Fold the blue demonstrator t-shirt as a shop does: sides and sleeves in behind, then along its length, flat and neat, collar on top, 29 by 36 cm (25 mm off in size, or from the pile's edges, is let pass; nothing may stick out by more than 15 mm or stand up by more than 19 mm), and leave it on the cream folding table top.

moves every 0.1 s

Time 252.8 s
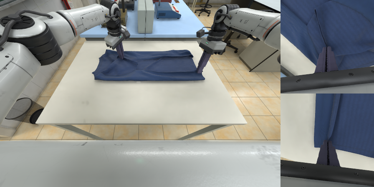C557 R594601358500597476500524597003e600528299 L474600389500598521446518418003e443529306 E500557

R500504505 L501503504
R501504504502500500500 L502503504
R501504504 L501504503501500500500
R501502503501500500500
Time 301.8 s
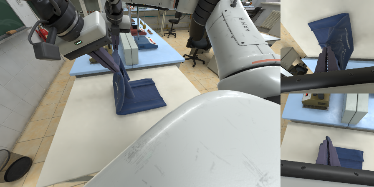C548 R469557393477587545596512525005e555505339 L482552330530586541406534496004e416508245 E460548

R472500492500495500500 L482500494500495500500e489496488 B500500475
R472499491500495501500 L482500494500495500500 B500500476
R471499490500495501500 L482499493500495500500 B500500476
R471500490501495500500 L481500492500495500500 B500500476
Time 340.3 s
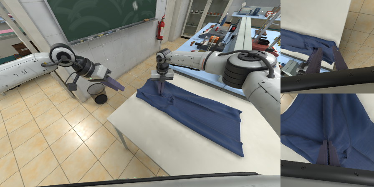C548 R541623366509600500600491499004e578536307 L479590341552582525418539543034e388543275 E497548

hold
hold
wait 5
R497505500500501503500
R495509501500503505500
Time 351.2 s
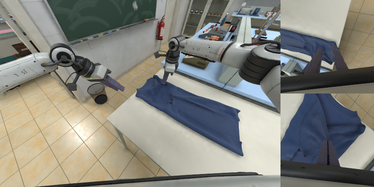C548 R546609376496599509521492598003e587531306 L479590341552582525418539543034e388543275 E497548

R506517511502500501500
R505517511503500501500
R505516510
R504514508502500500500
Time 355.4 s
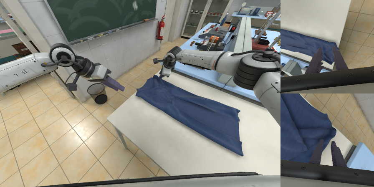C548 R545613402494587549517453586026e586536306 L479590341552582525418539543034e388543275 E497548

R497501502501512508500
R495502503502514510500
R495502503502514510493
R495502503501514511500
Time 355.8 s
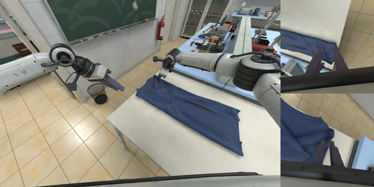C548 R543614403492585552542455579017e586537306 L479590341552582525418539543034e388543275 E497548

R495502503501513511500e501500499
R496503503502514510500
R495503503502514510495
R495503503501514510500
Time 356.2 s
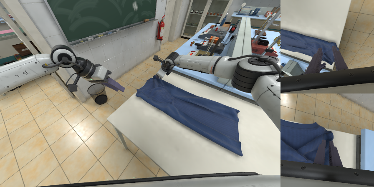C548 R541616404490582556564462567012e586539306 L479591341552582525418539543034e388543274 E497548

R496502503501514510500
R496502503502514510500
R496503503502514510496
R497504503501514510500
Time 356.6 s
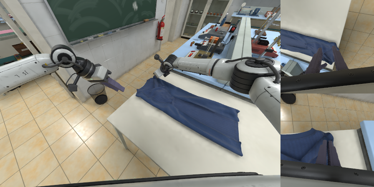C548 R539617406490580559580471553005e585540306 L479591341552582525418539543034e388543275 E497548

R496504503501514511500
R496503504502514511500
R496503503502514510495
R497504503502514510500
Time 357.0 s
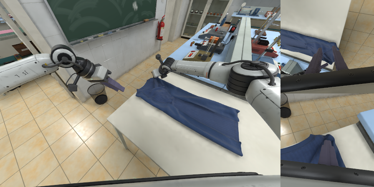C548 R537619407491577563594485531000e584543306 L479591341552582525418539543034e388543274 E497548

R497505503501513510500
R497508504501510508500
R497511505502507506500
R497513505502506505500
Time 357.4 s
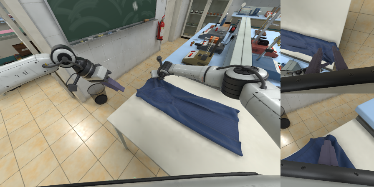C548 R536623409491574566598496517000e582546306 L479591341552582525418539543034e388543274 E497548

R498513506502506505500
R499510509
R501508512500501501500
R502506515
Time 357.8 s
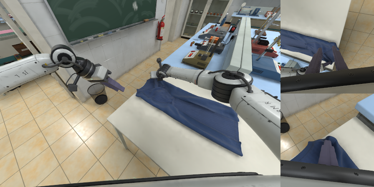C548 R536627413491574567599500513000e577551306 L479591341552582525418539543034e388543274 E497548

R503505515
R503504515
R502504513
R501503511e470510497
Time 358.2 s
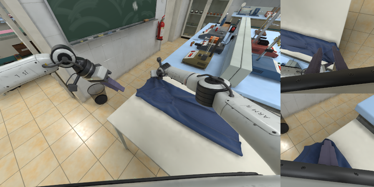C548 R537629419491574567599500513000e565556305 L479590341552582525418539543034e388543275 E497548

R502504507e471509496
R503503503e480506497
hold
hold
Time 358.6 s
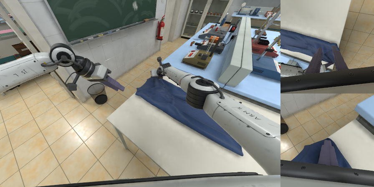C548 R537629420491573567599500513000e557558304 L479590341552582525418539543034e388543275 E497548

R500500501
R500494501e516494503
R500487499e532487506
R502483496e534482506
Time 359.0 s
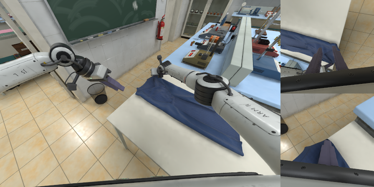C548 R537625420491573567599500513000e563555306 L479589341552582525418539543034e388542274 E497548

R500478496
R500476495
R501476495
R501485496
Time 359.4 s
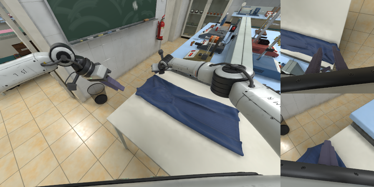C548 R538615418491573568599500513000e574546307 L479589341552582525418539543034e388542275 E497548

hold
R500501500500500500500
hold
hold
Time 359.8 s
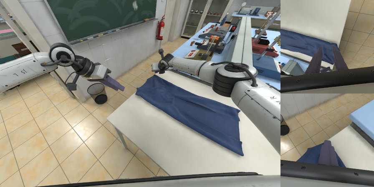C548 R538615418491573568599500513000e575545307 L479589341552582525418539543034e388542275 E497548

R495495491498497499510 L491502505499495501500
R490491482497494499508 L482505510498491503500
R488488478496493499500 L479505511498489504500
R488490477496493498507 L480505511498488504500
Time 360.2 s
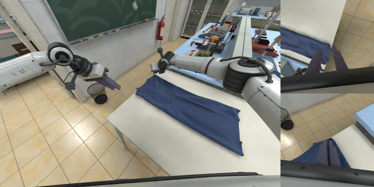C548 R534611410487576563598499521006e581541307 L472591345545585529412536530034e387542274 E497548

R487490478496493498500 L479505512498488504500
R487491478496493498507 L478505511498489504500
R486492478496494499500 L479505511498489503500
R485494478495494499500 L479506511498489504500e499495499
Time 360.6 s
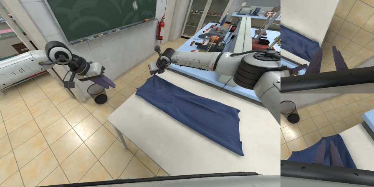C548 R528607401484580558595498530013e586536306 L462594349535588533406532513034e387541273 E497548

R482497478495493498500 L479506511498489504500e500493501
R479499477496493498504e497493500 L480505511498488504500e501497501
R477501477496493498500 L479505510498488504500e501500501
R476498478496493499500 L479504510499489504500e501497501
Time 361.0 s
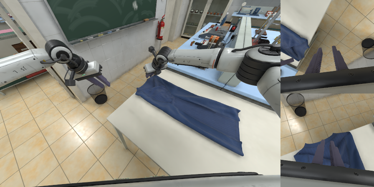C548 R519607391480584551591497540017e585533306 L453596354523591535404527496034e388540274 E497548

R476501477495493499500 L479506510498489504500
R476501478496493498504 L480506511498489504503
R475500478496493498500 L480504510498489504500
R474500477496493499500 L479504509498488503500
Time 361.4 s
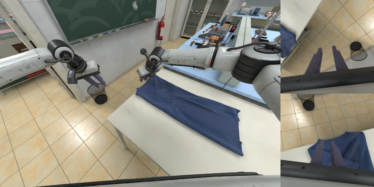C548 R508607381478587543587497550021e582531307 L444598358512593535405521478034e389539276 E497548

R474500477496494499500 L478505510498488503500
R474500477496494498505 L479505510498489504500
R474500478496493498500 L480505510498489504500
R474500477496493498500 L480504510498489504500
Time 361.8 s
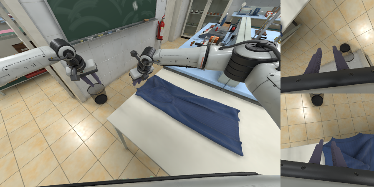C548 R497607371476590536581498559026e576530308 L435601363501594533409515461037e391538278 E497548

R473500477496493499500 L479505509498489504500
R473500477496493499504 L479505509498489504500
R472500477496493498500 L479505509498489504500
R472500478496494498500 L480505509498488504500
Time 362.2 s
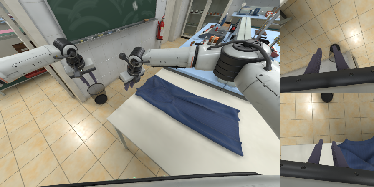C548 R484607360475593528574500567030e568530308 L425603367490595529416508446037e394538281 E497548

R471500478496494499500 L479505509499488504500
R471500477496493499504 L479504509499489504500
R471500477496493498500 L479504509498489504500
R470500477496493498500 L480504509498489504500
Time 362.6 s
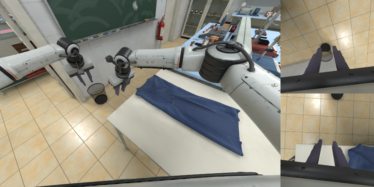C548 R472607350475595520567502574034e558531308 L416605371480595524427502432037e399538285 E497548

R469500477496493499500 L480505509498489504500
R469500477496493499504 L479504509498489504503
R469500477496494498500 L479505509498489504500
R470500479496494498500 L481504508499489503500
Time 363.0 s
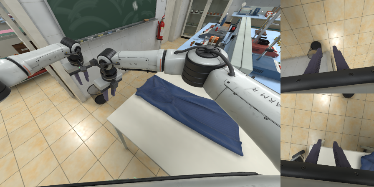C548 R458607340476596511560506580038e545533305 L407607374472595516439496421040e407539290 E497548

R482500487498496499500 L489503505499493502500
hold
R500500500
hold
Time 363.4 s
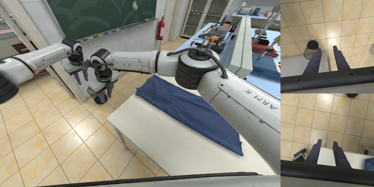C548 R455607338476597509558506581038e540533304 L405607375470594514443494418040e410539292 E497548

hold
hold
hold
B500500498
B500500494
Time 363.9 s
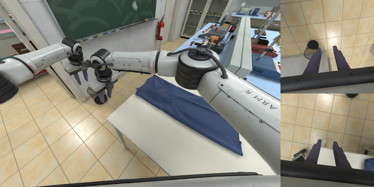C548 R455607338476597509558506581038e540533304 L405607375470594515443494418040e410539292 E497548

B500500487
B500500479
R501500501 B500500472
L501500501 B500500466
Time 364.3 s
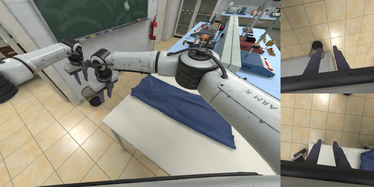C548 R455607338476597510558506581038e539533304 L405607375470594515443494418040e409539291 E497548

R501500500 B500500460
B500500454
L501500500 B500500448
B500500442
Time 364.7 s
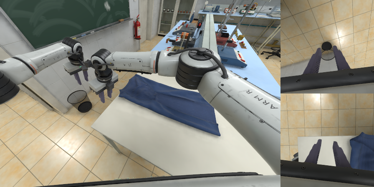C548 R455607338476597509558506581038e541533304 L406607375470594514443494418040e411539292 E497548

R501500500 B500500438
B500500433
B500500429
L501499501 B500500426
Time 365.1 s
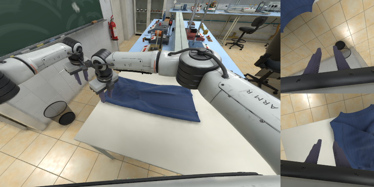C548 R455607338476597509558506581038e538533305 L406607375470594514443494418040e408539289 E497548

B500500423
L501500500501501500500 B500500421
R501500500 B500500419
B500500418
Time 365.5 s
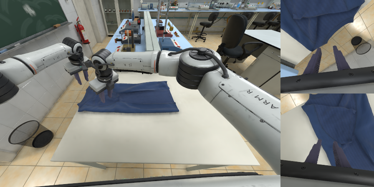C548 R456607338476597509558506581038e541533304 L406607376470594515442495419040e410539292 E497548

B500500417
B500500417
B500500417
B500500419
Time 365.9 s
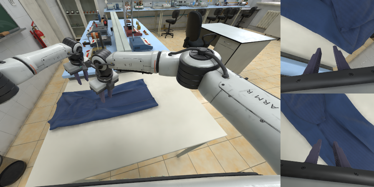C548 R456607338476597509558506581038e538533305 L406607375470594515442495419040e408539289 E497548

B500500421
B500500423
L500499500500500500500 B500500426
B500500430
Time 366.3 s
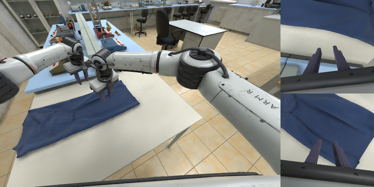C548 R456607338476597509558506581038e539533305 L406607375470594515442494419040e408539289 E497548

R499500500 B500500434
L499500500 B500500438
B500500443
B500500449
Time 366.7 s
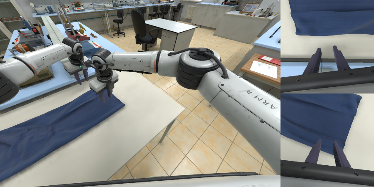C548 R455607338476597509558506581038e539533305 L406607375470594515442494419040e409539290 E497548

B500500455
B500500461
L499500499 B500500467
R499500500 B500500474
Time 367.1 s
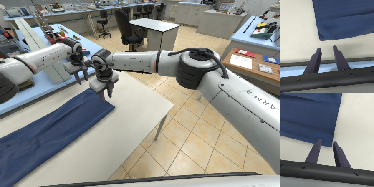C548 R455607338476597509558506581038e541533304 L406607375470594515442494419040e410539292 E497548

B500500480
L499500500 B500500487
R499500499 L499500500
hold
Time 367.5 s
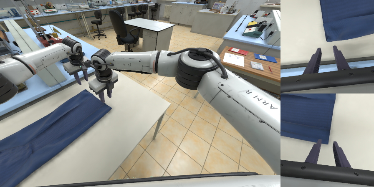C548 R455607338476597509558506581038e540533304 L405607375470594515442494419040e410539292 E497548

hold
hold
L500500500
hold
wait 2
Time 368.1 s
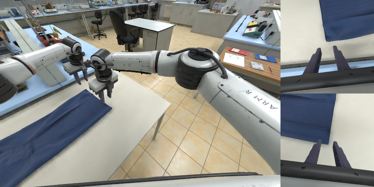C548 R455607338476597509558506581038e540533304 L405607375470594515442495419040e410539292 E497548

R500512501 L500511499
R499523502501500501500 L500523497499500499500
R498527502 L499528497
R499525502501499501500 L500525498499500499500
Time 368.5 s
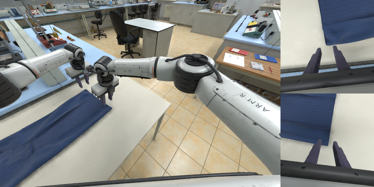C548 R455615338476596510558506581038e540538303 L405615374471595514442494419040e410542292 E497548

R499523502502499501500 L500523498499500499500
R499522502502500501500 L500522498
R499519501501500501500 L500519499500500499500
R500516500 L500516500
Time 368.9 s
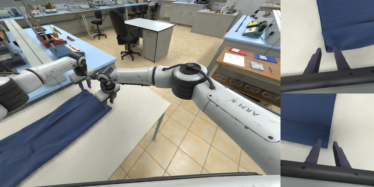C548 R454625339474596512557505582038e539543303 L405625373472595513442494419040e412547292 E497548

R500513500 L501513501
R500511500 L500512500
R500509500 L500509499
R500506500 L500505500
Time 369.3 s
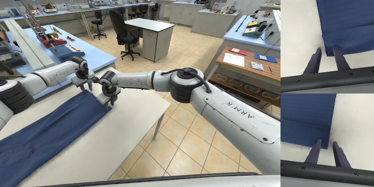C548 R454630339474596512557505582038e539546302 L405630373472595513442494419040e413549292 E497548

R500503500 L500503501
R500503500500500500494 L500503500500500500495
L500502499
R499501499500500500488 L499502498500500500489
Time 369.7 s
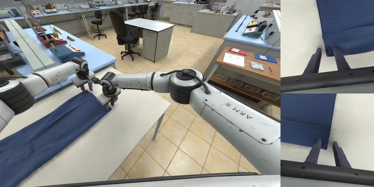C548 R454631339474596512557505582038e538547302 L405631374472595513442494419040e413550292 E497548

R498501498 L498502498
R498501497500500500483 L497502497500500500488
R498502497 L497502497
R498502497500500500493 L497502497500500499492
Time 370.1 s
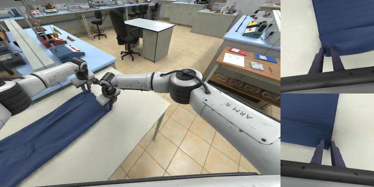C548 R453631338473596512557505582021e538547302 L404630373472595513442494419023e411550291 E497548

R498502497 L497502496
R498502498500500499494 L497503496499500500494
R498502497 L497503496
R498502497500500500495 L497503497500500500495
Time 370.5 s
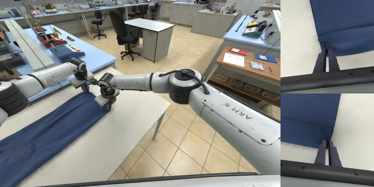C548 R452631337474596512557505582009e537547302 L403630371472595513442494419009e410550291 E497548

R498502497500500500495 L496502497
L497503497
R499502499
hold
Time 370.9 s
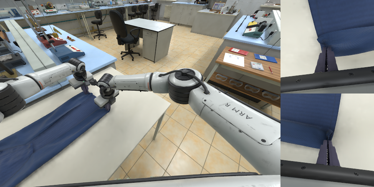C548 R452630336474596512557505582003e537546302 L403630371473595514442495419003e408550290 E497548

hold
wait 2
R500497499 L498497499
R500492499499500501500 L498492499500500500500
R500488500 L498488500501500500500
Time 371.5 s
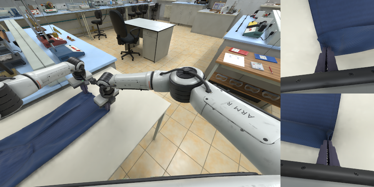C548 R452628336473596512557506582003e538545302 L402628370473595514442495419003e407549289 E497548

R500486499500499501500 L499486500
R500486499500499501500 L499485500501500500500
R500485499500500501500 L499486500
R500484499499500501500 L498484500501501500500
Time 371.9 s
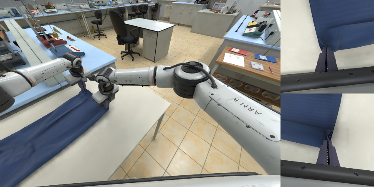C548 R452622335471595512556507582003e540542303 L402622370473595515442496419003e404546288 E497548

R499482498499500501500 L499482499
R499481498 L498481498
R499481497499500501500 L499481499501500500500
R500481498499500502500 L498481498501501500500
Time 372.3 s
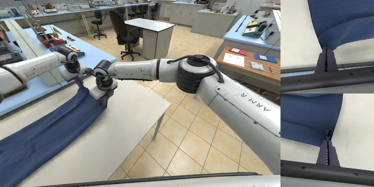C548 R452613334470595510556509582003e542538304 L401614370473595517441497419003e401542286 E497548

R500480497 L498480498
R499479497500500501500 L499479498
R499481497499501501500 L498481498500501501500
R500488498 L499488499
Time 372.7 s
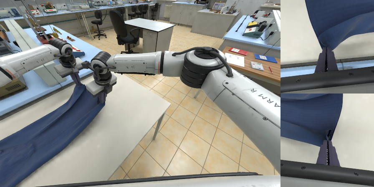C548 R451605333468594510557510582003e544533305 L401605369472594518440497420003e399538285 E497548

L500496500500500500500
L500500501
hold
hold
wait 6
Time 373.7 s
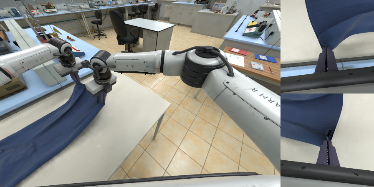C548 R451605333468594510557511582003e544533305 L401605369472594518440497420003e399538285 E497548

hold
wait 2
R504491503 L503491504501500500500
R508483505 L505483507501501499500
R510479506 L507479508501501499500
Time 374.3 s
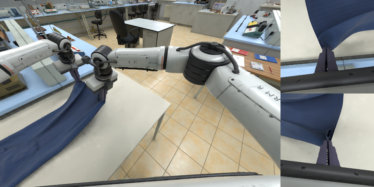C548 R453600334468594510557511582003e546531305 L402600371473595519439499421003e400536286 E497548

R509479506 L506480508
R508480506500501500500 L505479508501501500500
R508480505 L506479508501501499500
R508479505 L505479507501501499500
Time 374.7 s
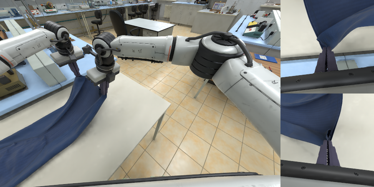C548 R457591337468594510557511581003e550526306 L405591374475595520438500421003e403532288 E497548

R508479505 L506480507
R507480504 L505480506501501500500
R506480504499501500500 L504479506501501499500
R504479503 L503479504502501499500
